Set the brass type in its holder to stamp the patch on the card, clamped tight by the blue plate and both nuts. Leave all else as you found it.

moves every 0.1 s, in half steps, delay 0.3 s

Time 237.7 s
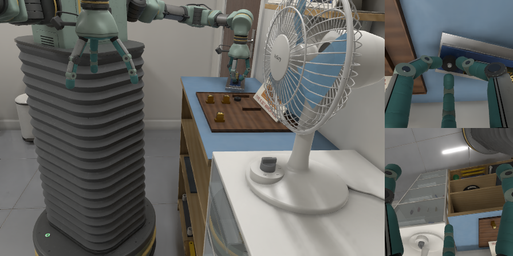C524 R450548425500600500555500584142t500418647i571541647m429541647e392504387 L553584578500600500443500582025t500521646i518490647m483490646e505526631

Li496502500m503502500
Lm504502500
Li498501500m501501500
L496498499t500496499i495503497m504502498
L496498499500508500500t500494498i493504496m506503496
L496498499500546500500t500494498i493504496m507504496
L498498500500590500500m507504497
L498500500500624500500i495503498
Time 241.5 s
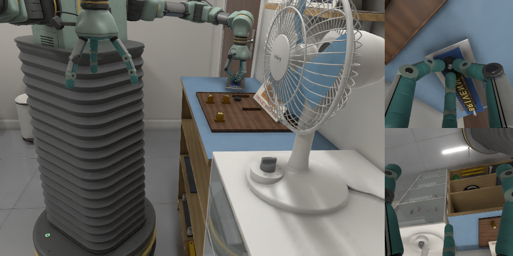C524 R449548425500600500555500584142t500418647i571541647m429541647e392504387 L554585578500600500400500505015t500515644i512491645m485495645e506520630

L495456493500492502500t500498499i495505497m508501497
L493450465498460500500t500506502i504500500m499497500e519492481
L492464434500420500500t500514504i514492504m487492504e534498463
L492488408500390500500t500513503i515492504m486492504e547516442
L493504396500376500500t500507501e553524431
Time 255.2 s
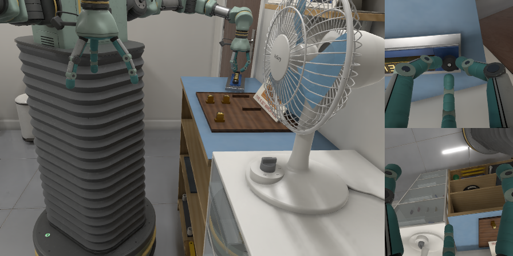C524 R450548425500600500555500584142t500418647i571541647m429541647e392504387 L560583619500600500461500592025t500520647i518490647m482490646e494511641

L496506499500398500500
L496508499
hold
hold
L496498499500500500500
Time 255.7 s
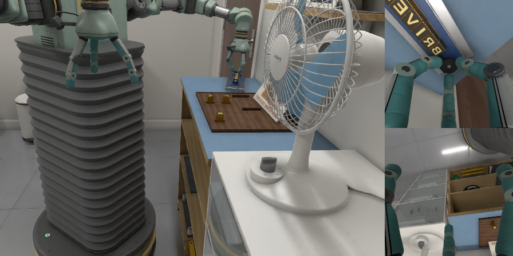C524 R450548425500600500555500584142t500418647i571541647m429541647e392504387 L560584619500600500402500519025t500520647i518490647m482490646e494511641

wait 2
Lt500495499i497502500m499500500
Li496502500
Lt500499500i499500500
Lt500496498i495503497m506503498
Lt500492496i491506494m512506495
Li491506495m510506495
L498498500500508500500t500494497i493504497m508504497
L498498500500550500500t500495498i495503498m505503498
L498500500500598498500
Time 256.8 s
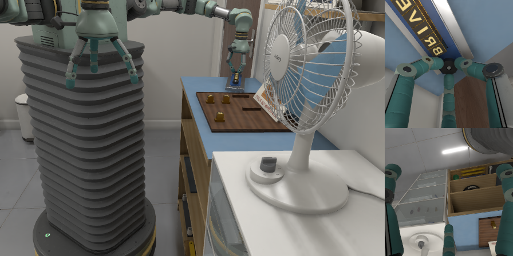C524 R450548425500600500555500584142t500418647i571541647m429541647e392504387 L560584619500600500401500516021t500518646i515491646m483490646e494512641

L496500499500634498500m505502498
L496500499500648498500
L498500500500650500500
L498500500500652500500
L498500500500652500500
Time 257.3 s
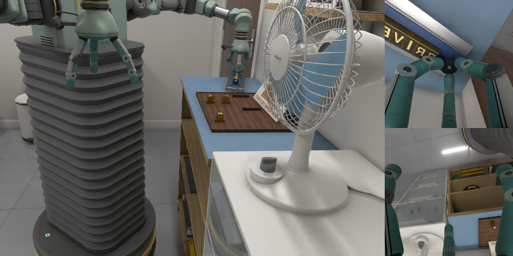C524 R449548425500600500555500584142t500418647i571541647m429541647e392504387 L560584619500600500424500566021t500519646i515491646m483491646e494511641

L496500499500652500500
L498500500500652500500
L498500500500652500500
L496500497500652500500
L496500497500652498500
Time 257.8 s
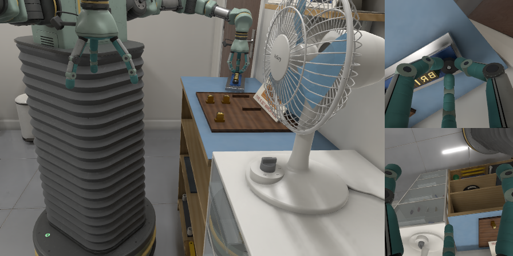C524 R450548425500600500555500584142t500418647i571541647m429541647e393504387 L560584619500600500526500597021t500519646i515491646m483491646e494511641

L496500497500652498500
L496500497500652500500
L496500497500652500500
L496502497500652500500
L496500497498652500500i495505498
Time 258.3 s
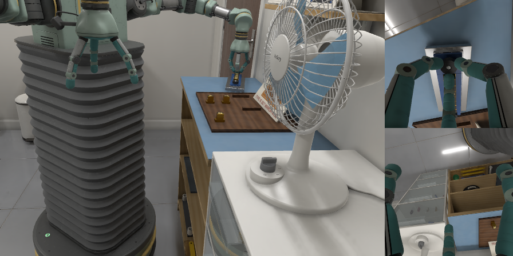C524 R450548425500600500555500584142t500418647i571541647m429541647e392504387 L560585619500600500598500519021t500518646i516491646m483491646e494511641

Re504500501 L494500497500652500500e500512500
L494502499500652500500
L494502499500652500500
L496502499500652500500
L496502499500652500500
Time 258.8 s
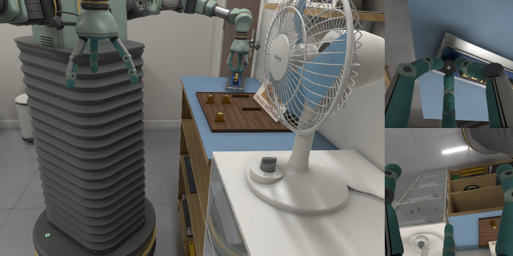C524 R450548425500600500555500584142t500418647i571541647m429541647e392504387 L560585619500600500560500420021t500518646i516491646m483491646e494511641

L496502499500652500500
L496502499500652500500
L496502499500652500500
L496502499500644500500
L496500499500602500500
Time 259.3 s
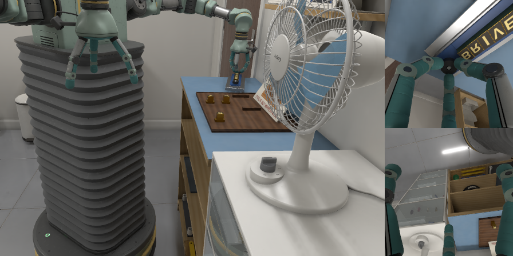C524 R449548425500600500555500584142t500418647i571541647m429541647e392504387 L560585619500600500453500411021t500518646i516491646m483491646e494511641

L496500499500554500500
hold
hold
hold
L496492501500450500500t500496498i497503498m504501498
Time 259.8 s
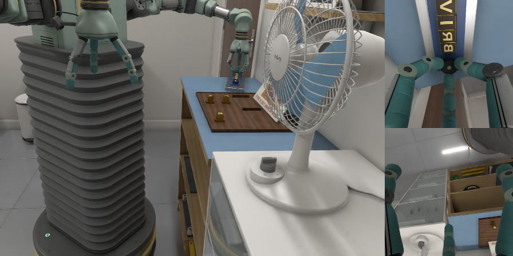C524 R449548425500600500555500584142t500418647i571541647m429541647e392504387 L560585619500600500405500470021t500518646i515491646m483491646e494511641

L496482501500400500500t500499500i499501500m501500500
L496482501500360500500t500501500i500499500m499500500
L496488499500352500500t500503501i502498501m498500501
L496494499500350500500i503498501
L496496499500350500500t500502500m499499501
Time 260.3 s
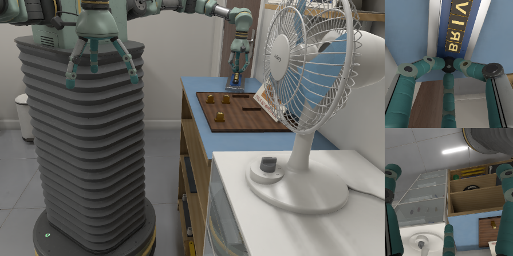C524 R450548425500600500555500584142t500418647i571541647m429541647e392504387 L560583619500600500420500441018t500517646i514493646m485491645e494510641

L496496499500348500500
L496496499500348500500t500501500i501499500
L496496499500348500500
L496496499500348500500
L496496499500348500500
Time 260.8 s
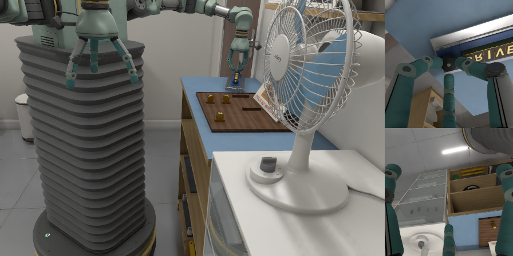C524 R450548425500600500555500584142t500418647i571541647m429541647e392504387 L560583619500600500518500402024t500520646i517490647m483490646e494510641

L496498499500350500500
L494498501500350500500
L494498501500350500500
L496496501500348500500
L496496499500348500500
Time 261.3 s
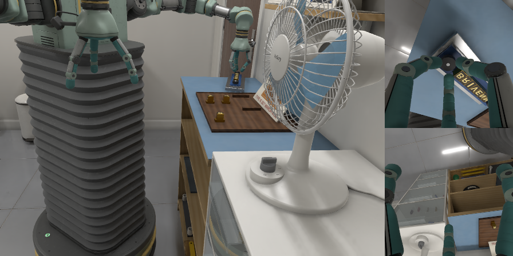C524 R450548425500600500555500584142t500418647i571541647m429541647e392504387 L560583619500600500596500473025t500520646i518490647m483490646e494511641

L496496499500348500500
L496496499500348500500
L496496499500350500500
L496498499500350500500
L496498499500350500500
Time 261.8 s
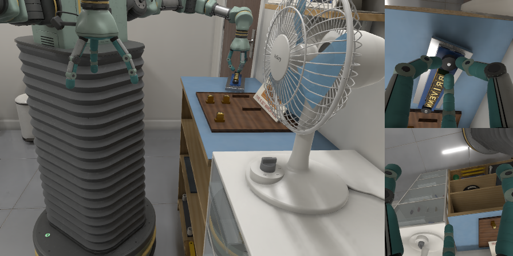C524 R450548425500600500555500584142t500418647i571541647m429541647e392504387 L560583619500600500566500575025t500520646i518490647m483490646e494511642

L496498499500348500500
L496496499500348500500
L496496499500348500500
L496500499500348500500
L496504499500356500500
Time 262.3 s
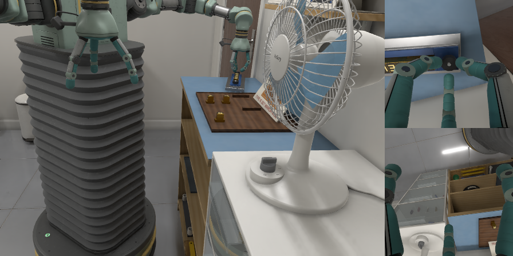C524 R450548425500600500555500584142t500418647i571541647m429541647e392504387 L560583619500600500461500592025t500520646i518490647m483490646e494511642

L496508501500398500500
L496510501
hold
L496502499
L496498499500500500500
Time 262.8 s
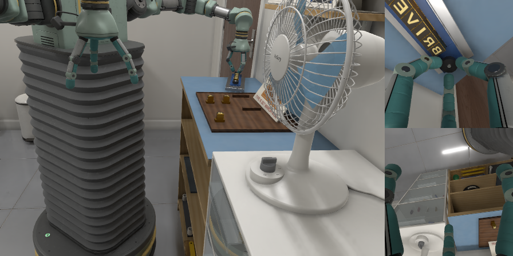C524 R450548425500600500555500584142t500418647i571541647m429541647e392504387 L560584619500600500402500519025t500520646i518490647m483490646e494512641

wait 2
Lt500496500i497502500m499500500
Li496503500
Lt500501500i500501500m501500500
Lt500497498i496503497m506503497
Lt500493496i491506494m512506495
Lt500493497i492505496m509505496
L496498499500508500500t500496498i495503498m505503498
L496498499500550500500i495502498
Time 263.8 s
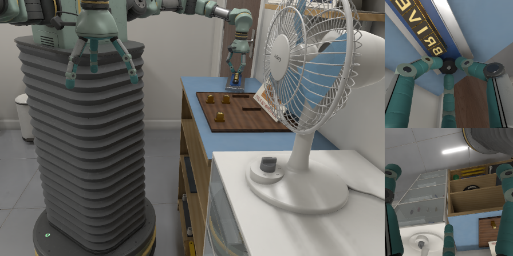C524 R450548425500600500555500584142t500418647i571541647m429541647e392504387 L560585619500600500401500516022t500519646i516491646m483490646e494512641

L496498499500598500500
L496500499500634500500t500497499i496503498
L496500499500648500500m505502498
L496500499500652500500
L496502499500652500500
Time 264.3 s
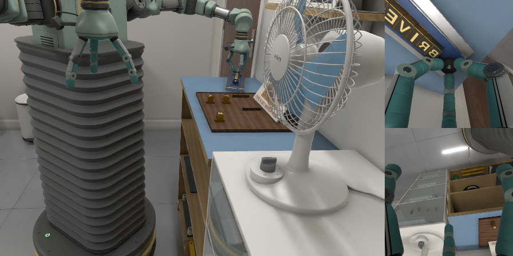C524 R450548425500600500555500584142t500418647i571541647m429541647e392504387 L560584619500600500412500548019t500517645i514491645m484492645e494512641

L496502501500652500500t500497499i496503498m505501498
L496502501500654500500t500497499i495503498m506502498
L498502502500654500500t500496499i494504498m507502498
L498502500500654500500t500496499i493505497m508503497
L498504500500652500500t500496498i492505496m508503496
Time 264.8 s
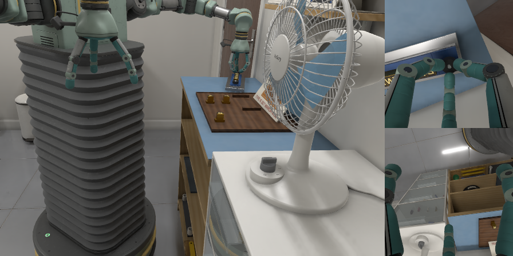C524 R449548425500600500555500584142t500418647i571541647m429541647e392504387 L560584619500600500492500600016t500516645i513492644m485493644e494512641

L498504500500652500500t500495498i491506495m509504495
L498504500500652500500i490506495m510504495
L498504500500654500500
L498504500500654498500
L498504500498654500500
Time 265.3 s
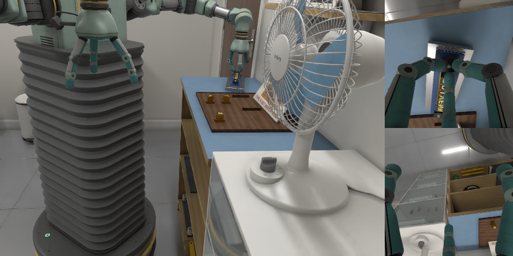C524 R449548425500600500555500584142t500418647i571541647m429541647e393504387 L560584619500600500591500541015t500514644i513492645m486493645e494512641

L498504500498652500500
L498504500498652500500
L496504497500652500500
L496506497500654500500e502512500
L496506497500654500500
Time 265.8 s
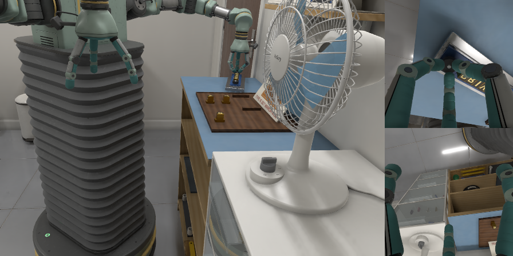C524 R449548425500600500555500584142t500418647i571541647m429541647e393504387 L560584619500600500576500435015t500514644i513491645m486493645e494511641

L496506497498654500500
L496506497498654500500
L496506497500652500500
L496504497500652500500
L496504497500644500500
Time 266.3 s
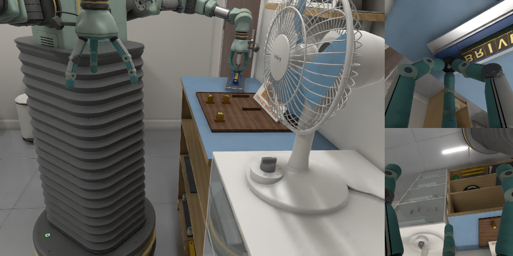C524 R449548425500600500555500584142t500418647i571541647m429541647e393504387 L560584619500600500475500403015t500514644i513491645m486493645e494511641

L496504497500604500500
L496504497500556500500
hold
hold
hold
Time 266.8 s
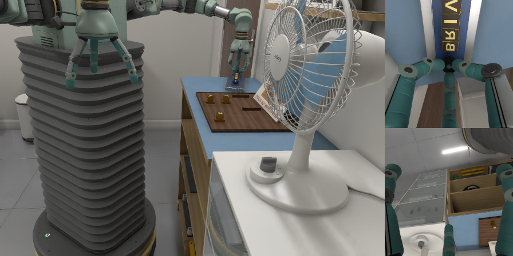C524 R450548425500600500555500584142t500418647i571541647m429541647e393504387 L560584619500600500406501467015t500514644i513491645m486493645e494510641

L494494499498452502500
L494484499498402502500t500498499i494505497m507503497
L494482499500360500500t500503501i500501500m501500500
L496484497500350500500t500506502i504498501m496498501
L494490499500348500500t500507502i506496502m494497502
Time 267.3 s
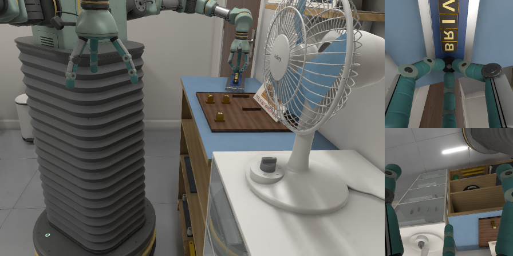C524 R450548425500600500555500584142t500418647i571541647m429541647e393504387 L560584619500600500409500459014t500514644i513492645m486492645e494511641

L494494499500348500500
L496498501500348500500t500502501
L498498500500350500500
L496498499500350500500
L496496499500350500500
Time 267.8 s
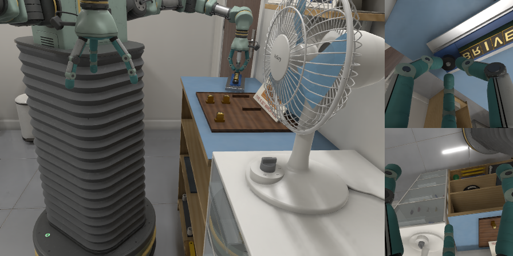C524 R449548425500600500555500584142t500418647i571541647m429541647e392504387 L560582619500600500496500400024t500520646i517490646m483490646e494510641

L494496499500348500500
L496496501500348500500
L496496499500348500500
L496496499500348500500
L496498499500348500500
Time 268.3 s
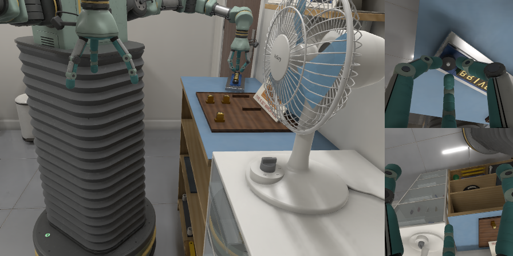C524 R450548425500600500555500584142t500418647i571541647m429541647e392504387 L560582619500600500588500453025t500521647i517490646m482490646e494510641

L496498499500350500500
L496496501500350500500
L496496499500350500500
L496496501500348500500
L496498499500348500500
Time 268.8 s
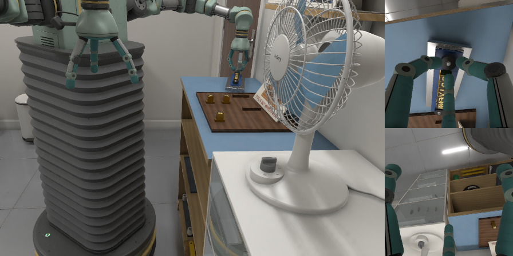C524 R450548425500600500555500584142t500418647i571541647m429541647e392504387 L560582619500600500581500559025t500521647i517490646m482490646e494510642

L496498499500348500500
L496498499500348500500
L496496499500350500500
L494496499498350500500
L494500499498348500500
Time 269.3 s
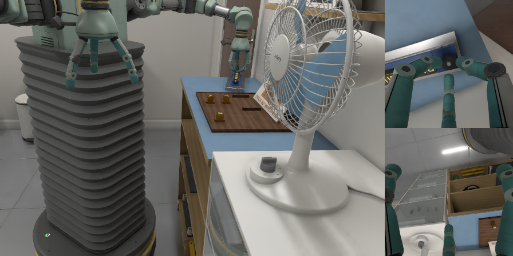C524 R450548425500600500555500584142t500418647i571541647m429541647e392504387 L560583619500600500482500598025t500521647i517490646m482490646e494511642

L496504501500356500500
L496508501500398500500
L496512499
L496508499500484500500
hold
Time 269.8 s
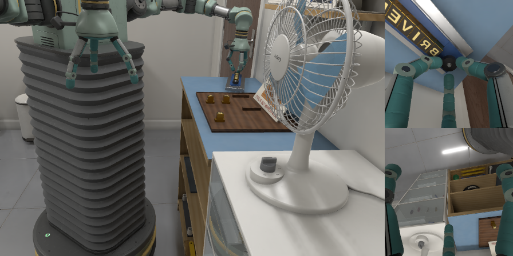C524 R450548425500600500555500584142t500418647i571541647m429541647e392504387 L560583619500600500404500529025t500521647i517490646m482490646e494511642

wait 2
Lt500494500i497502500
hold
Lt500500499i499501500
Lt500496498i496503498m506503498
Lt500494497i494504497m508505497
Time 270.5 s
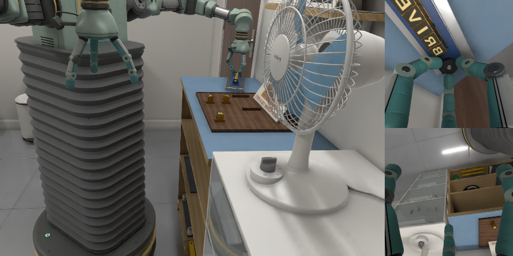C524 R450548425500600500555500584142t500418647i571541647m429541647e392504387 L560585619500600500401500516024t500520647i517490646m482490646e494512641

Li494504497
L496500501500526500500
L496500499500574500500
L498500500500618500500
L498502500500644500500m505502498
L496504499500652500500t500496499i496503498m506502498
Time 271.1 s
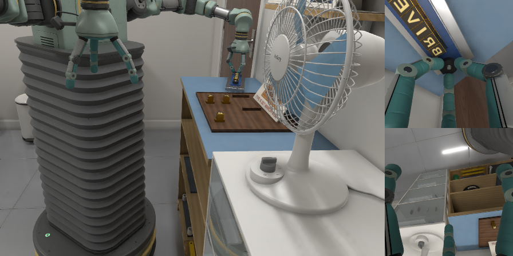C524 R450548425500600500555500584142t500418647i571541647m429541647e392504387 L560585619500600500403500523020t500518647i515491646m484491646e494512641

L496504499500654500500t500496498i494504497
L496504499500652500500t500496498m507503497
L496504499500652500500t500495498i492505496m509503496
L496504499500652500500
L496504499500654500500t500493497i490506495m510504495
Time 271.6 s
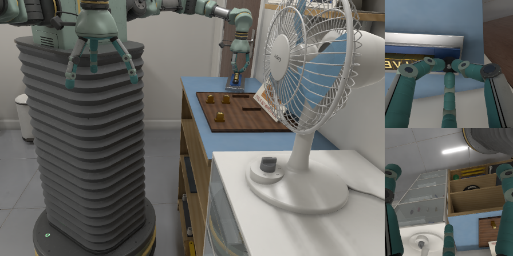C524 R449548425500600500555500584142t500418647i571541647m429541647e392504387 L560584619500600500471500596014t500514645i513492645m486493645e494512641

L498504500500654500500
L498504500500654500500
L498504500500652500500
L498504500500652500500
L498504500500652500500
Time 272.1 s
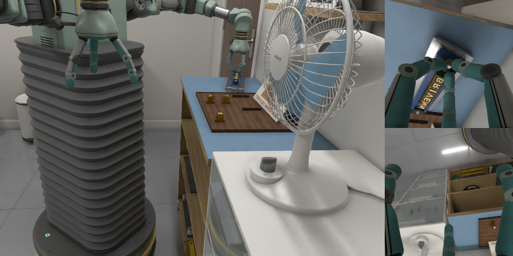C524 R449548425500600500555500584142t500418647i571541647m429541647e393504387 L560584619500600500573500568014t500513645i513492645m486493645e494511641

L496504499500654500500
L496504499498654500500
L496506499498654500500
L496506497500652500500e502514500
L496506497500652500500
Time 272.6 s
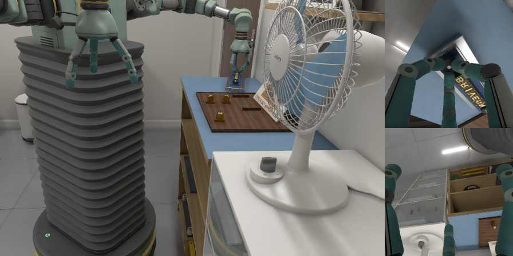C524 R449548425500600500555500584142t500418647i571541647m429541647e393504387 L560584619500600501593500464014t500513645i513492645m486493645e494511641

L496506497500654500500
L496506497500654502500
L496506499500654500500
L496506499500652500500
L496506499500652500500
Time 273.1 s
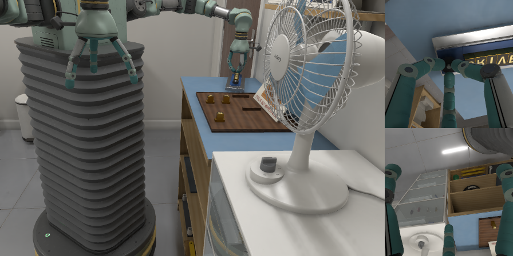C524 R449548425500600500555500584142t500418647i571541647m429541647e393504387 L560584619500600500508500400014t500513645i513492645m486493645e494511641

L496506499500654502500
L496506499500626502500
L496506499500580502500
L496506499500534500500
hold
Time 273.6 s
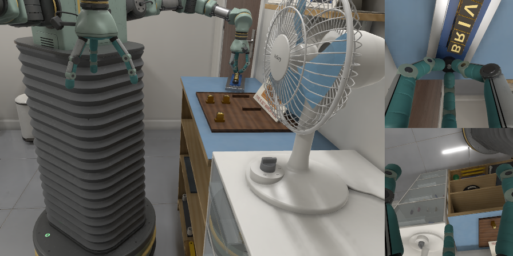C524 R449548425500600500555500584142t500418647i571541647m429541647e393504387 L560585619500600500414500449014t500513645i513492645m486493645e494511641

hold
hold
L496492499500452500500t500495497i491506495
L496482499500402500500t500500499i496503498m504501498
L496480499500362500500t500505502i502499501m498498501
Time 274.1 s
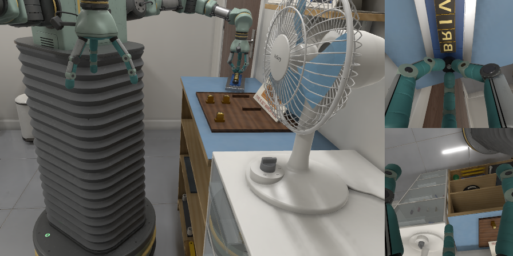C524 R449548425500600500555500584142t500418647i571541647m429541647e393504387 L560585619500600500404500471014t500513645i513492645m486493645e495511641

L496482499500350500500t500507502i505497501m496497501
L492490499500348500500i506496502m495497502
L494496499500348500500
L496496499500348500500
L498496502500348500500
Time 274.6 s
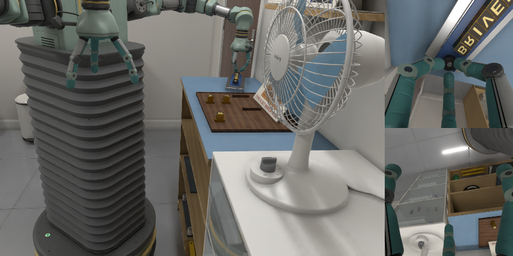C524 R450548425500600500555500584142t500418647i571541647m429541647e392504387 L560582619500600500453500412020t500518646i515491646m484491646e494510641

L496498501500348500500
L494498499500350500500
L494496499500350500500
L494496499500350500500
L496496499500348500500
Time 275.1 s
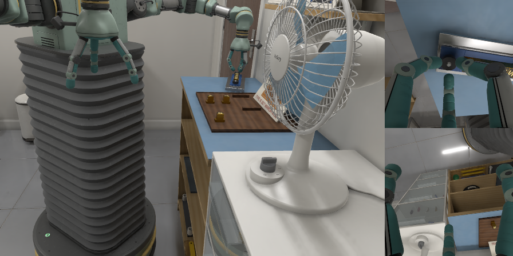C524 R450548425500600500555500584142t500418647i571541647m429541647e392504387 L560583619499600500559500419025t500520646i518490646m482490647e494511641

L496496499500348500500
L496496499500348500500
L496498501500350500500
L496498501500350500500
L496498499500348500500
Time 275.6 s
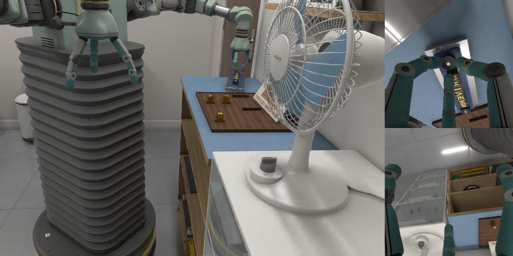C524 R450548425500600500555500584142t500418647i571541647m429541647e392504387 L560582619500600499600500507025t500520646i518490646m482490647e494511641

L496496499500348500500
L496496499500348500500
L496496499500350502500
L496498499500350502500
L496498499500348500500
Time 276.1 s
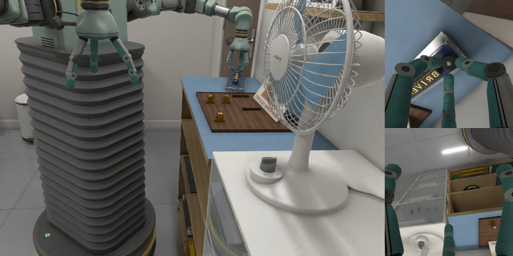C524 R450548425500600500555500584142t500418647i571541647m429541647e392504387 L560582619500600500527500596025t500520646i518490646m482490647e494511642

L496498501500348500500
L496498501500348500500
L496502499500358500500
L496510499500398500500
L496516499
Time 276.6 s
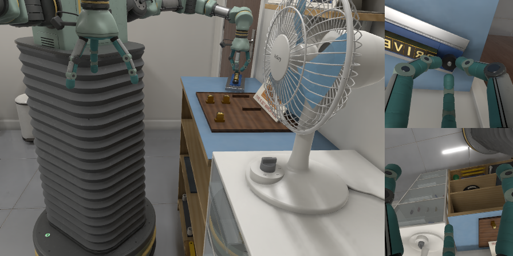C524 R450548425500600500555500584142t500418647i571541647m429541647e392504387 L560583619500600500433500574025t500520646i518490646m482490647e494511642

hold
hold
L496500499500500500500
hold
hold
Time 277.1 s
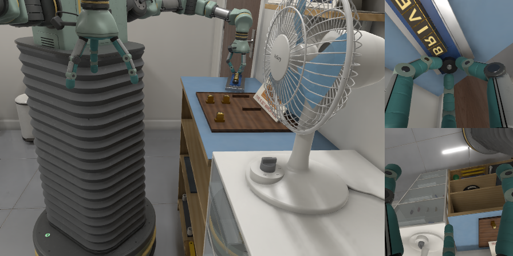C524 R450548425500600500555500584142t500418647i571541647m429541647e392504387 L560585619500600500401500516025t500520646i517490646m482490647e494512641

L496498499
Li498502500
Li497503500
hold
Lt500497499i498502499m504502499
Lt500494498i495504497m508504497
hold
L496498501500508500500i495504497m507504497
L496498499500550500500
L496498499500598500500
L496500499500634500500i496503498
